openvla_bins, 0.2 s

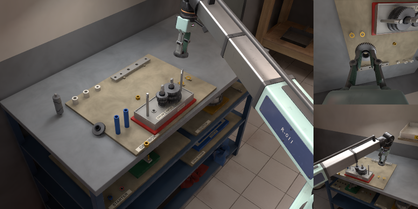R 102 -223 1242, -14 83 55, -65 34 -68, 22. Base. Camera 826, 1 -75 -66

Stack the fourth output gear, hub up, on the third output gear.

118 145 93 137 134 122 33 128 128 128
